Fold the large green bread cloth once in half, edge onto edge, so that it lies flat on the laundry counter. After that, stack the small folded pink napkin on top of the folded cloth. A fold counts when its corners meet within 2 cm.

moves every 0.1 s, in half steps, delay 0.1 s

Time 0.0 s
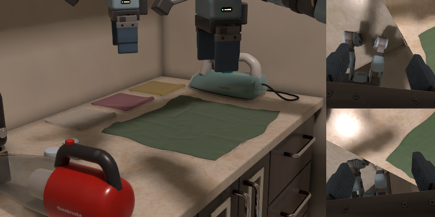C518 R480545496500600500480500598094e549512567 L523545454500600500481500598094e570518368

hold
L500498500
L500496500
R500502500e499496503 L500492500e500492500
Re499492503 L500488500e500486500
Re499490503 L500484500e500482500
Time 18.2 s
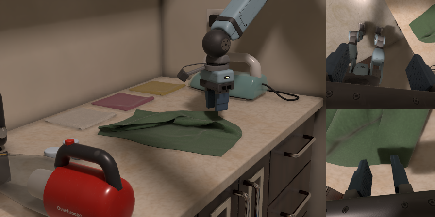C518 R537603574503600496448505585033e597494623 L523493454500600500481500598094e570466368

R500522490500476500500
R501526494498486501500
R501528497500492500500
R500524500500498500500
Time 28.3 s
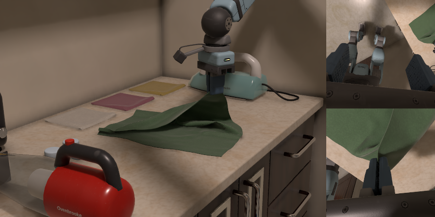C518 R532585551499600501454499589002e589491619 L523493454500600500481500598094e570466368

R493500408499516498500e433502454
R492514409498514501500
R491528412498514501500
R494540420500516500500
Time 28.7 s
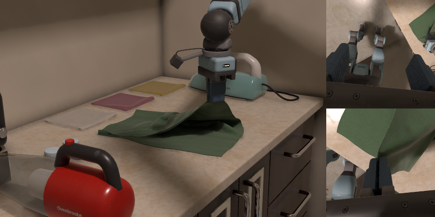C518 R531587531500600500465500593002e574494608 L523493454500600500481500598094e570466368

R495554431500516500500
R495560443498514501500
R498550461498512501500
R498534479500508500500e480514475
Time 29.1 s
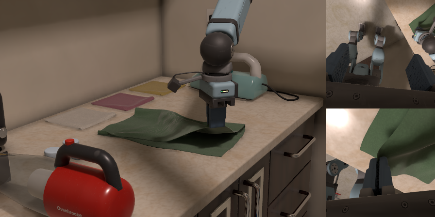C518 R530599518500600500475500597002e565502597 L522493454500600500481500598094e570466368

R499518491
hold
hold
hold
hold
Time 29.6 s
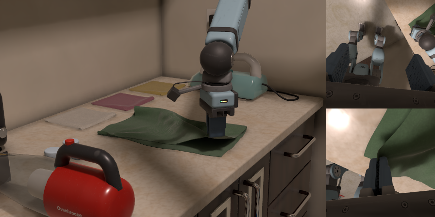C518 R530601517500600500476500597002e563502595 L523493454500600500481500598094e570466368

R501520497
R500538493
R500544493
R498538494498500501516
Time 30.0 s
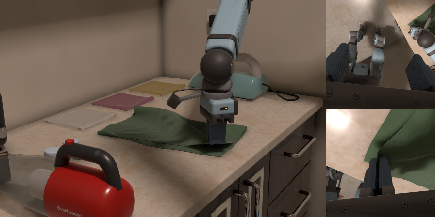C518 R530608516500600500476500597002e562506592 L523493454500600500481500598094e570466368

R501522497
R500506500
hold
R500500500500500500517
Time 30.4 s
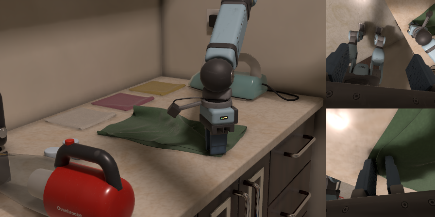C518 R530611515500600500476500597018e562507591 L523493454500600500481500598094e570466368

R503500493
R503500486
R503500483
R503498483
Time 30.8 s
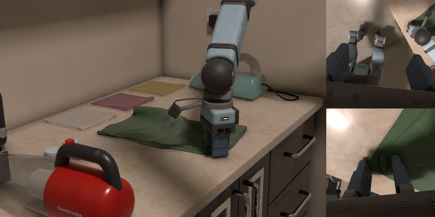C518 R530611514500600500476500597035e561508591 L522493454500600500481500598094e570466368

R502484489
R501470497500500500511e499480506
R499458506
R498452508500500500521
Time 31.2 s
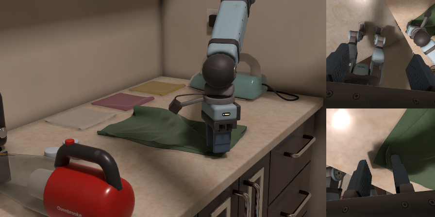C518 R530605512500600500476500597046e561505591 L522493454500600500481500598094e570466368

R498460511
R497472509
R499486506
hold
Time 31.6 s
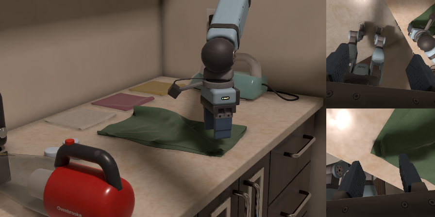C518 R530598514500600500476500597056e563502594 L523493454500600500481500598094e570466368

hold
hold
R502514492
R504530485
R503534483
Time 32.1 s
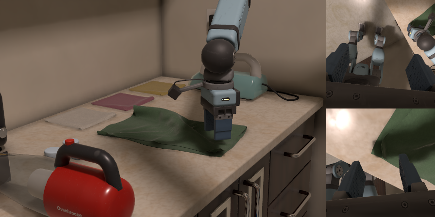C518 R530601512500600500476500597056e562504592 L523493454500600500481500598094e570466368

R503528486
R502516492
Re496500493
R502500499
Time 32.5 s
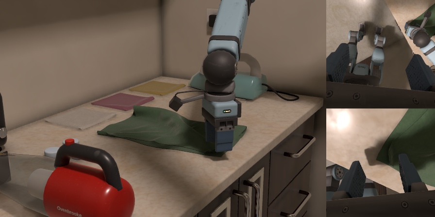C518 R531605511500600500476500597056e560506590 L523493454500600500481500598094e570466368

hold
R500500500500500500460
R498500504500500500460
R498500508500500500460
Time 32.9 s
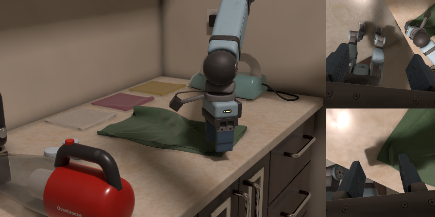C518 R531605511500600500476500597049e560505590 L522493454500600500481500598094e570466368

R498500508500500500460
R498502508500500500473
R498504508
R499506506
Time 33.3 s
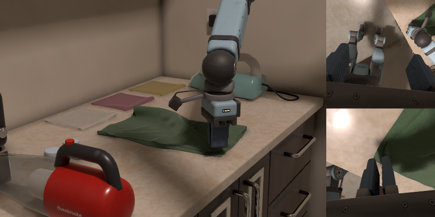C518 R530606512500600500476500597000e561505591 L523493454500600500481500598094e570466368

R499508506
R497508507
R497508509
R498508511
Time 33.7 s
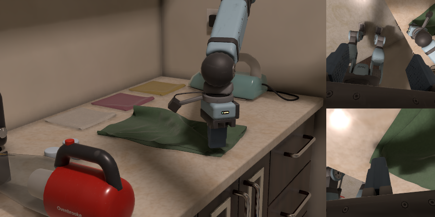C518 R530607514500600500476500597000e561506592 L523493454500600500481500598094e570466368

R498508511
R498506511
R496506512
R498506511
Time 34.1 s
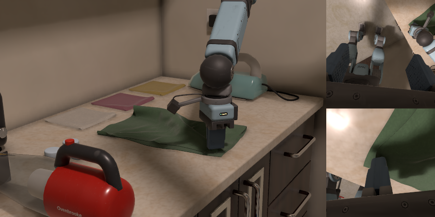C518 R529609517500600500476500597000e562506593 L523493454500600500481500598094e570466368

R499508506
R499506503
R501504497
R502504492
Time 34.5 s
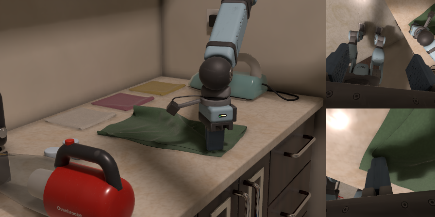C518 R529610517500600500476500597000e563507593 L523493454500600500481500598094e570466368

R503502486
R504500488
R503500493
Re494494494
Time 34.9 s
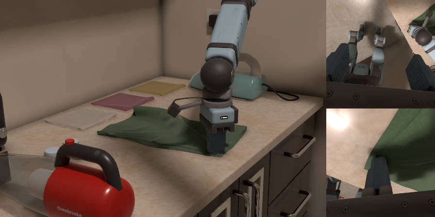C518 R530610515500600500476500597000e562508591 L523493454500600500481500598094e570466368

hold
hold
R498502501
R498506501
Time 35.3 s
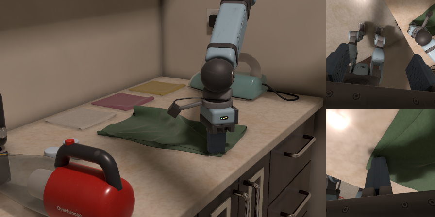C518 R530611515500600500476500597000e561507591 L523493454500600500481500598094e570466368

R500506500
R500504500
R500504500
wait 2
R500504500
hold
R500502500
R500488500
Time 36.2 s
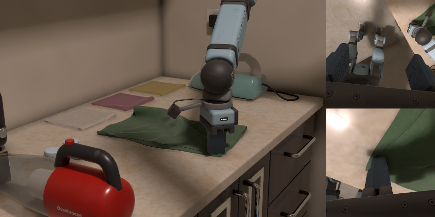C518 R530611515500600500476500597000e561507591 L523493454500600500481500598094e570466368

R499472498500500500535
R500458493
R504450488500500500540
R505456487500500500540
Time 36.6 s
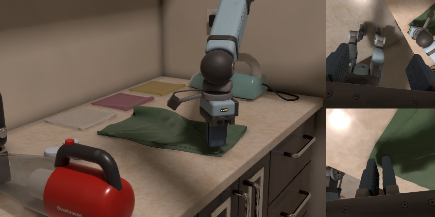C518 R530603514500600500476500597031e562504593 L523493454500600500481500598094e570466368

R502470489502500499527
R501486494
hold
R500500500
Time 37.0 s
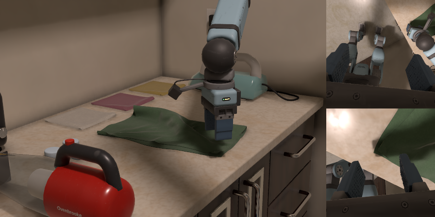C518 R530599512500600501476500597058e562502593 L522493454500600500481500598094e570466368

hold
R499500503
R490498521500494500500
R479494543500486500503e515484522
R466492567498476501500e525480534
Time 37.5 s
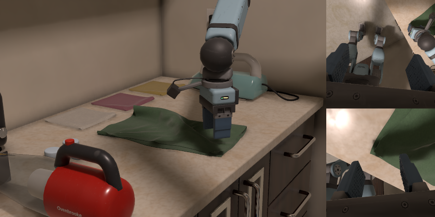C518 R528598517500600501471499596058e563501595 L522493454500600500481500598094e570466368

R458490584500470500504e532480541
R455488594500468500500e534482540
R453488595500468500500e531480535
R452488597500466500500
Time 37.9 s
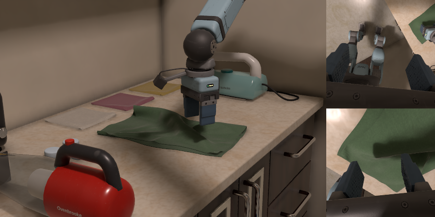C518 R518596536500600500450500586062e570496604 L523493454500600500481500598094e570466368

R453490595500466500503
R453492595500466500500
R453496595502466499500
R453502595500468500500e512496511
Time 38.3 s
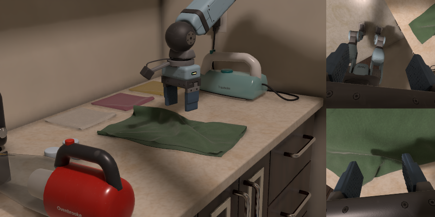C518 R508594558500600500429500571065e576495609 L523493454500600500481500598094e570466368

R455512594500468500500e501500502
R455522591501468502500
R458528584501470502500
R469532565501478502500
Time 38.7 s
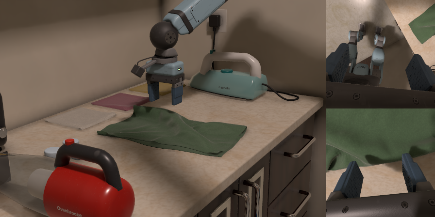C518 R498598577500600500415500552065e576497609 L523493454500600500481500598094e570466368

R482536541500486500500
R493540522500492500500
R501542509
R502540503
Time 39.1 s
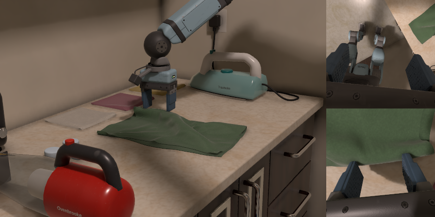C518 R496607584500600499411501546065e574502606 L523493454500600500481500598094e570466368

R502534503e489512488
R501522502
hold
R502502499
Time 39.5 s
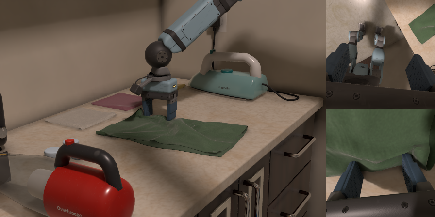C518 R496611584500600499411500546065e573504605 L523493454500600500481500598094e570466368

hold
hold
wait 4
R501482502
R499460506502500499495
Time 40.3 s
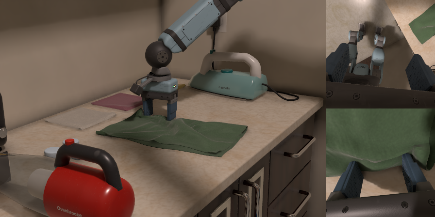C518 R496611584500600500411500546065e573503605 L523493454500600500481500598094e570466368

R491444516501502502500
R486438529502504503482
R475442553503504505500
R466452574504506507489e506482508
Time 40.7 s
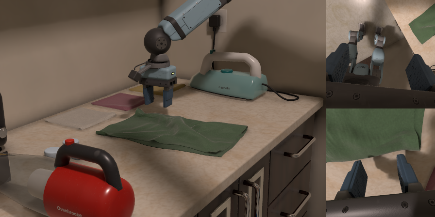C518 R494599589498600501412498548047e577499609 L523493454500600500481500598094e570466368

R461470585506508508500e501490502
R457484587504508509500e497502495
R461500585504508509500e487512487
R465512577506506508500e482520481
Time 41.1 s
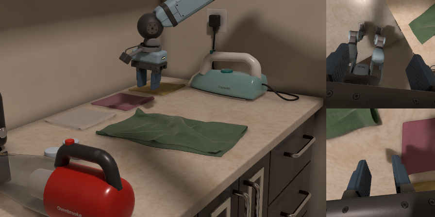C518 R485593607492600504415491552036e576498608 L523493454500600500481500598094e570466368

R473518557506504506500
R483516538503504505500
R489508519
R497504507
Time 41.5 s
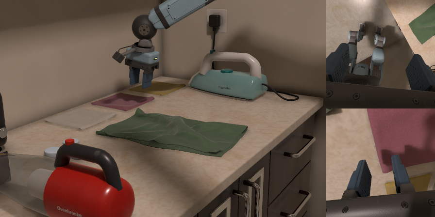C518 R480596619488599507418486555036e573503605 L522493454500600500481500598094e570466368

hold
hold
R500516500
R501534502
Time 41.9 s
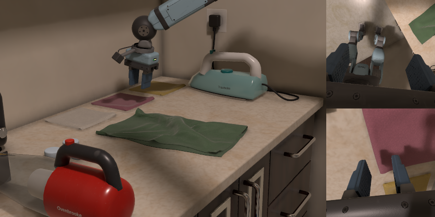C518 R480597619488599508418486555036e572504604 L523493454500600500481500598094e570466368

R502548503500498500500
R501550504
R501542502
R501530502
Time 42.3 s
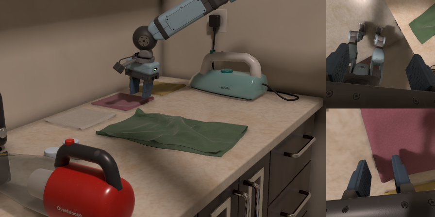C518 R480607620488599507417486554036e570511600 L522493454500600500481500598094e570466368

R500524500
R500520500
R497512502
R493506504502498499490
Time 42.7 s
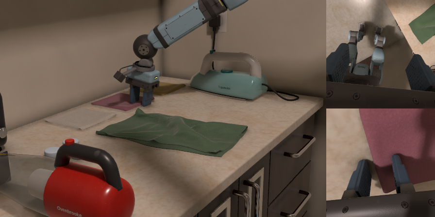C518 R480611620488599507417486554036e569514598 L523493454500600500481500598094e570466368

R490506507
R488506508500500500480
R488506508
R491504504501500502491
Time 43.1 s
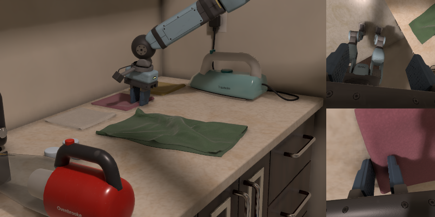C518 R479611621489599507417487554018e567516595 L523493454500600500481500598094e570466368

R492504506
R493504507
R495504503
hold
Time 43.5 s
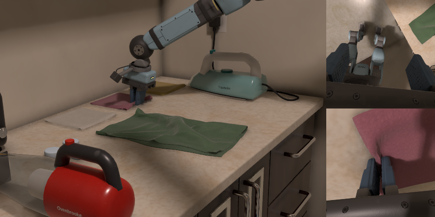C518 R477611622488599508417486554009e566518593 L523493454500600500481500598094e570466368

hold
R500504500500500500495
hold
hold
hold
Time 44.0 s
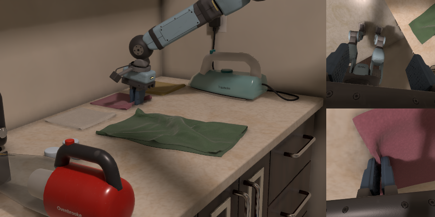C518 R477611622488599508417486554007e566517593 L523493454500600500481500598094e570466368

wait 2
R499482498
R500456500e509456530
R500432500e515442540
R502418496e520442544
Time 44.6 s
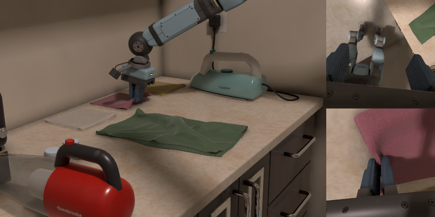C518 R477605622488599508417486554007e568510598 L522493454500600500481500598094e570466368

R502410492499500498500e521440539
R503408486498498497500e521444534
R502406477497498495500e519444528
R503406469496498493500
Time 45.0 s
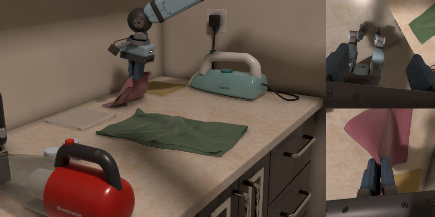C518 R477585620489599507416487553007e573497606 L523493454500600500481500598094e570466368

R506410455496496493500
R506420441496496493500
R505444422496496493500
R507470406497496495500e497480499
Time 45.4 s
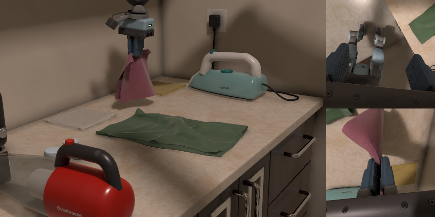C518 R478567608494600504414493551007e576489610 L523493454500600500481500598094e570466368

R508492401497498495500e493486493
R508504398497498495500e487494487
R509512395497498495500e480496482
R511516398498498497500
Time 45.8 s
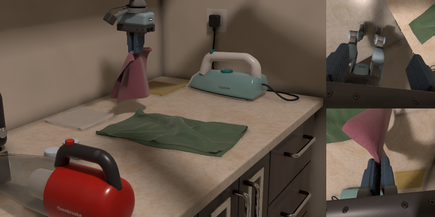C518 R480565586497600502413497550007e573487607 L522493454500600500481500598094e570466368

R518524406498498497500
R527534414498498497500
R533544432
R537548448e494510494
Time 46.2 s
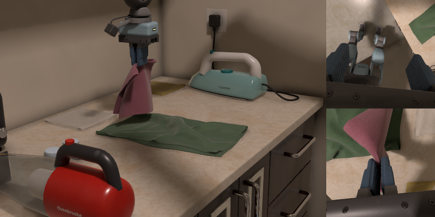C518 R485571566500600501413499549007e570489604 L522493454500600500481500598094e570466368

R544554461499500498500e499508498
R546558469
R547560473
R548558475
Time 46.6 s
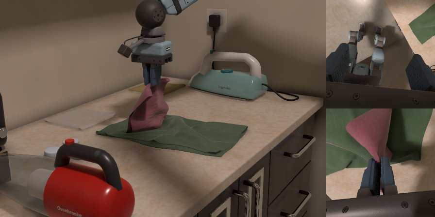C518 R494583558500600500413500549007e571492604 L523493454500600500481500598094e570466368

R546550476
R543544478
R540538478
R540536478
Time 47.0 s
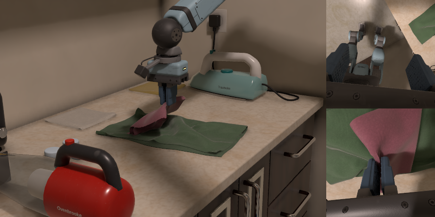C518 R504594553500600500413500549007e572496605 L523493454500600500481500598094e570466368

R540536478e499506498
R539536479
R534530482
R529524485
